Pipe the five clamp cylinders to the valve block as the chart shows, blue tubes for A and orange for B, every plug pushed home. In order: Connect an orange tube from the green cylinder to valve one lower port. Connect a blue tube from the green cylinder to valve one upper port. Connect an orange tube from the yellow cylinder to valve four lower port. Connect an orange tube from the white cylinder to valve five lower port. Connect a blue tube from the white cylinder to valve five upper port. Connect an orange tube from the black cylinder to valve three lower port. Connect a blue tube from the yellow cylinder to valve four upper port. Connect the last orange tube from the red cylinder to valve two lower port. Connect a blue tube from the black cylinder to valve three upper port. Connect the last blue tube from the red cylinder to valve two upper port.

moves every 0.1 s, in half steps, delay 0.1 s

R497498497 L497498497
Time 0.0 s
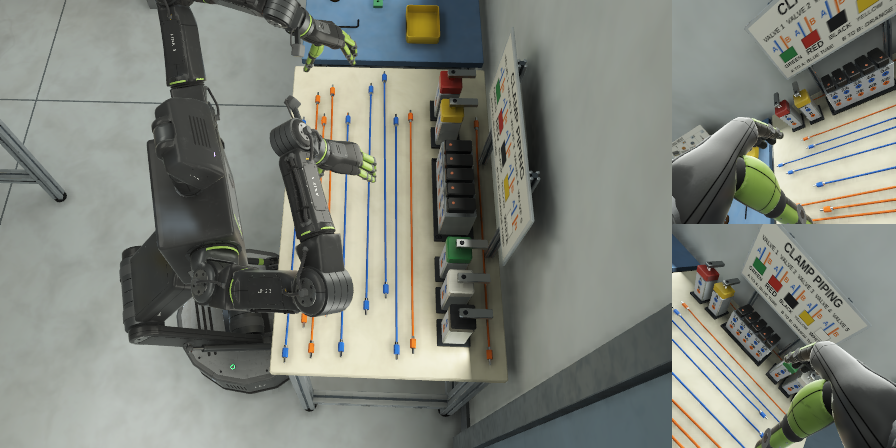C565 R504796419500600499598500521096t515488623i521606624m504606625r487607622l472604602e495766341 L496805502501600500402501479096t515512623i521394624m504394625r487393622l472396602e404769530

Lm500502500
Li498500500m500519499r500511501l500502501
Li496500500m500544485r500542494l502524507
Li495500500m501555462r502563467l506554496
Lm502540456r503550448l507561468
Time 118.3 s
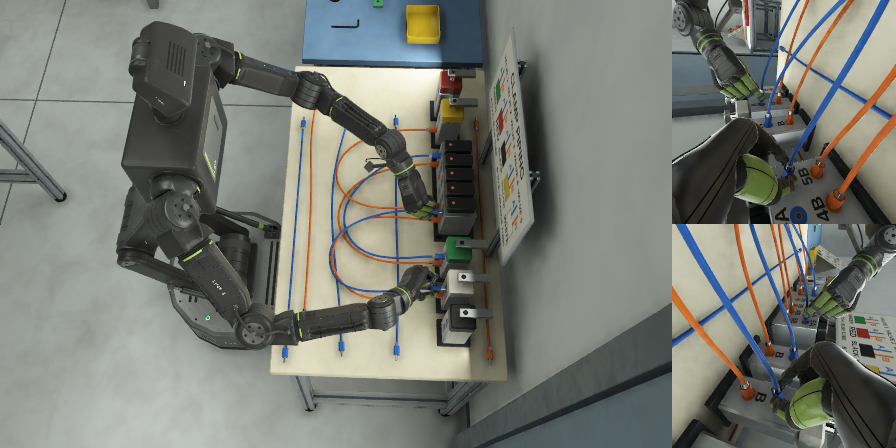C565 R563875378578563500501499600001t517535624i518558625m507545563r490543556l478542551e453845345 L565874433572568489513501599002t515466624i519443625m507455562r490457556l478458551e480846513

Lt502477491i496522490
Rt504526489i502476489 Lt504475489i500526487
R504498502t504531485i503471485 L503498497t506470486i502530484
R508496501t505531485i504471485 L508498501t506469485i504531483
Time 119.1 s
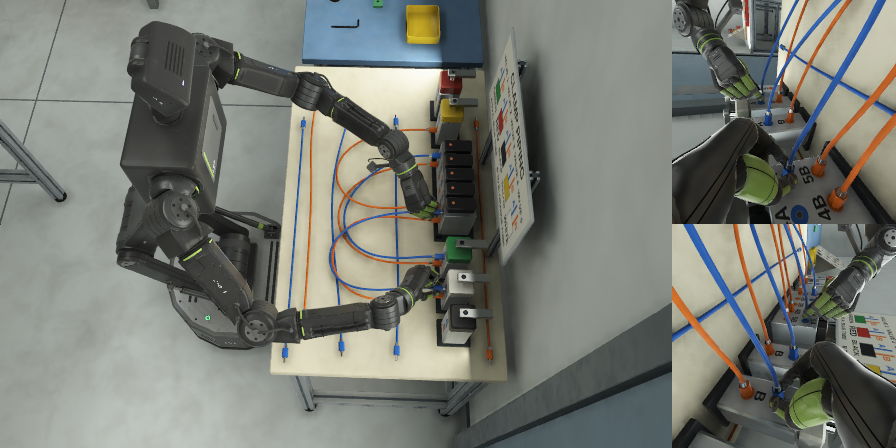C565 R564875379578563501500499600000t518536624i516558625m507545563r490543556l478542551e456844347 L566875432572569489514501599001t516464624i516442625m507455562r490457556l478458551e481845511

R520498496 L526498512
R525498495 L529500512t502470486
Rt500530486
L519500513
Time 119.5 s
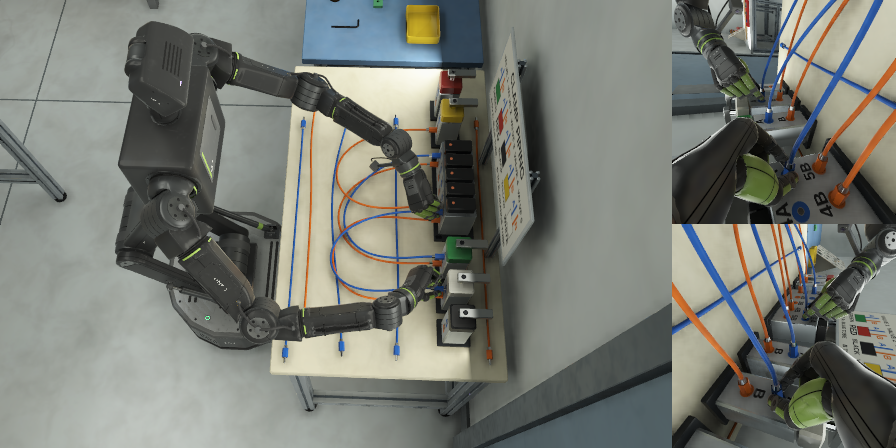C565 R566874378578563501500499600000t521536623i516558625m507545563r490543556l478542551e457844349 L568874432572569488515501599000t518464623i516442625m507455562r490457556l478458551e482843509

hold
hold
Rt499532484i507468483
R517500496t499534482i507466481
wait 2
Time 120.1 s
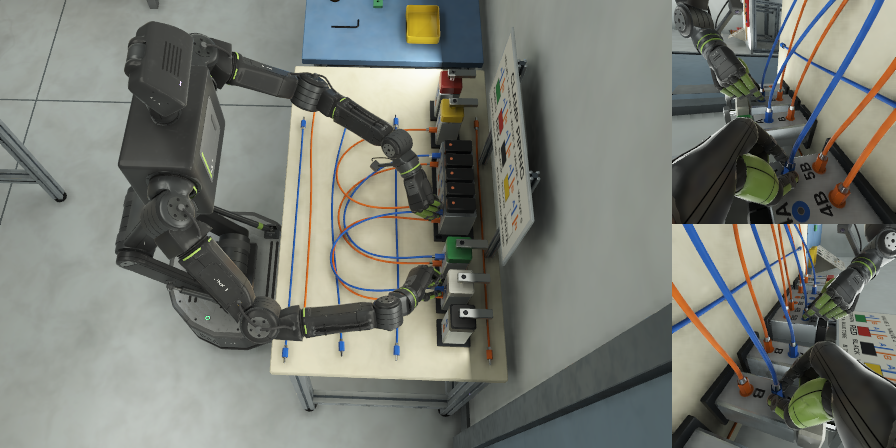C565 R566874378578563501500499600000t521536623i516558625m507545563r490543556l478542551e458844349 L568874433572569488515501599000t518464623i516442625m507455562r490457556l478458551e482843509

R517500496
hold
hold
R517500496
hold
R518500493
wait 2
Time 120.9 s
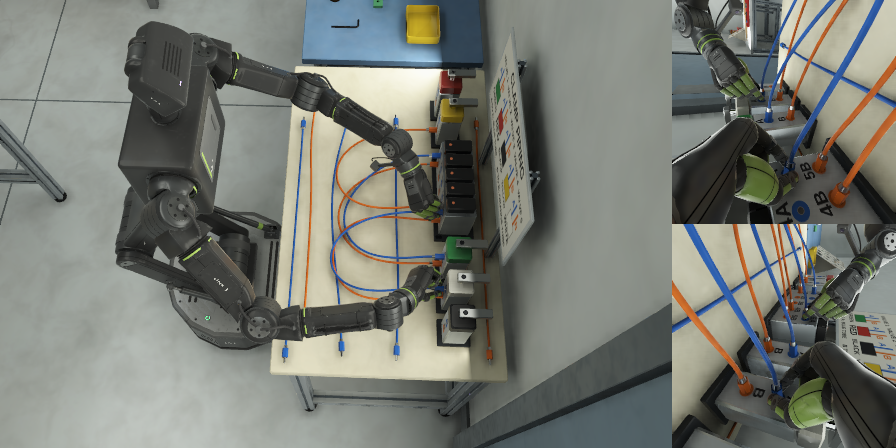C565 R566874378578563501499499600000t521537623i516558625m507545563r490543556l478542551e458844349 L568874433572569488515502599000t518463623i516442625m507455562r490457556l478458551e482843509

hold
hold
R515500495
R517500496
hold
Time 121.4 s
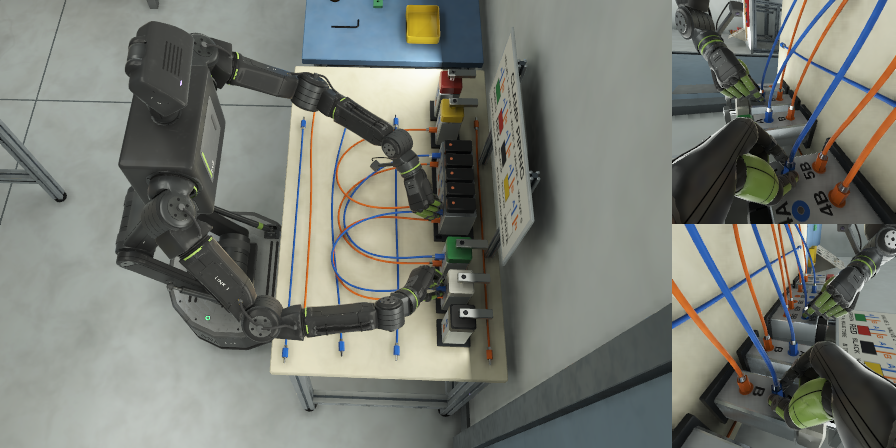C565 R567874378578563501500499600000t521537623i516558625m507545563r490543556l478542551e458844350 L568874433572569488515501599000t519463623i516441625m507455562r490457556l478458551e482843509

hold
R510500497 L511500507
R504498499 L501498502
R500498503 L496498498
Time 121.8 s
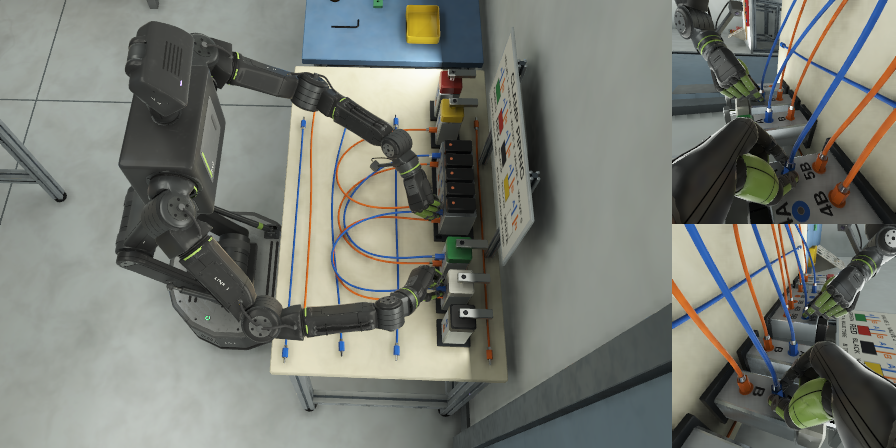C565 R567874378578563501500499600000t520536623i516558625m507545563r490543556l478542551e458844349 L568874433572568489514501599000t518464623i516442625m507455562r490457556l478458551e482844509

R495498504 L490498495
R495496504 L489498493
R495496504 L489496493t502469485
hold
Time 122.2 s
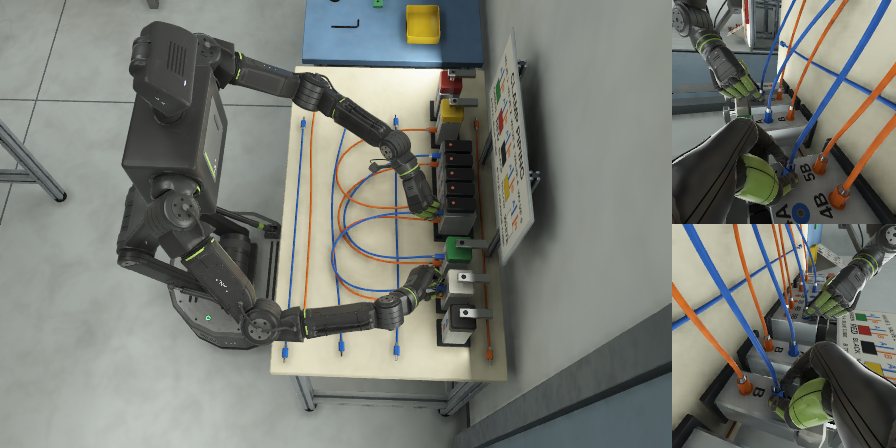C565 R566874378578563500500499600000t520536623i516558625m507545563r490543556l478542551e456844348 L568874432573568490513501599001t518464624i516442625m507455562r490457556l478458551e481845511

Rt501535482
hold
hold
R495496504t500519493i503482493 L488496495t501483494i503516494
R493496504t500501500i500500501 Lt500499500i500501500
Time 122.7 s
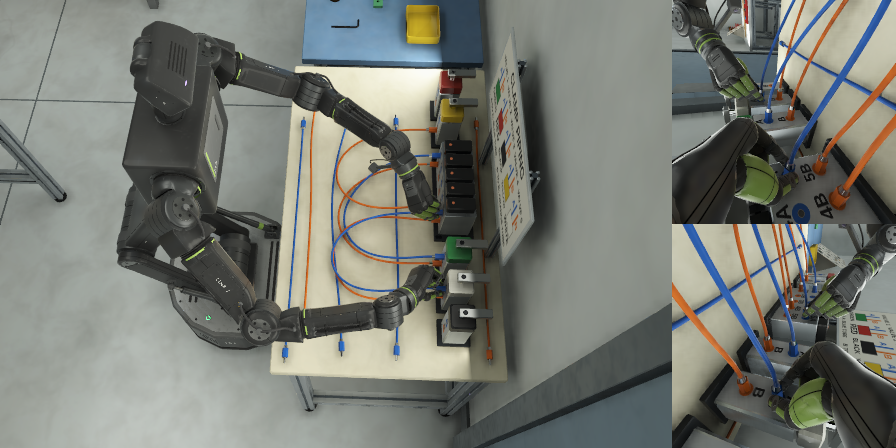C565 R566874378578563500501499600001t520535624i516558625m507545563r490543556l478542551e456844348 L567874432573568490513501599001t517465624i516442625m507455562r490457556l478458551e481845511

Rt500498500i500502500 L486498496t500502500i500498500
R491496502t500497499i499504499 L485496497t500503500i499496500
R491488502t499493499i500507499m500500502r500499502l500499501 L487488498t500505499i499491500m500500502r500501502l500501501
R490478503t497493500i499508500m500497504r500498505l500499504 L489478502t499505499i499493500m500503504r500504504l501503503
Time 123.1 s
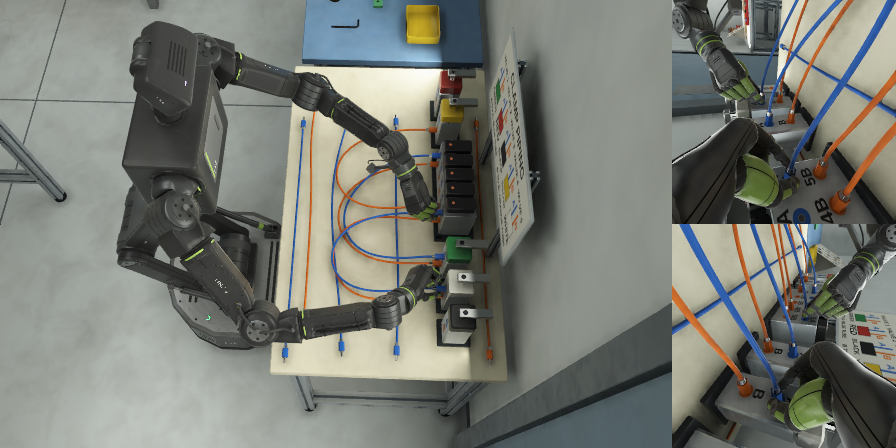C565 R565873379578563500501499600007t519531624i515562625m507545563r490543556l478541551e455844347 L565873431573568489513501599010t517471625i515438625m507455563r490457556l478459551e481845511

R479466503500502500500t497495501i500504501m500499507r500499504l500499503 L480466507500498500500t498504499m500501505r500501505l501502505
R464458501500506500500t497499501m500500504r500497504l501499505 L465460514500494500500t498502500m500502505r500501503l500501503
R448462500500512500500m500500503r500498504l500500503 L447464530500488500500t499500500m500500507r500499504l500500502
R433472502502520499500m499500502l500500503 L434476549500482500500t500499501l500500502
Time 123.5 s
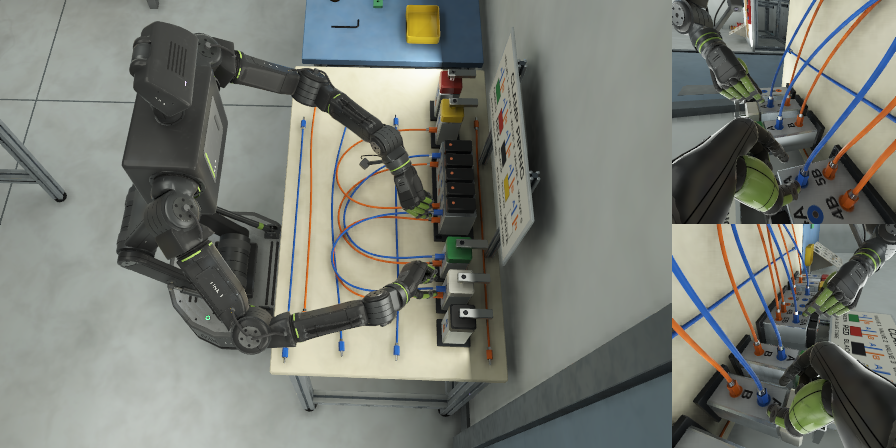C565 R560867378578563497504500600014t516526625i515567626m507543569r490540561l478540556e451843343 L560867433573568492510501599014t515475624i515433625m507457568r490459561l478461555e480845515

R423484503502524499500r500500502l500500502 L424486562502476499500m499499504r500499503
R420490502500526500500m500500502r500500502 L421492568502472499500r500500502l500500502
R420494502500528500500i499500500m500500502 L424494571502470499500t500499500m500499502
R423494503502530499500m500500502r500500502 L426496574502470499500r500501501l501500502
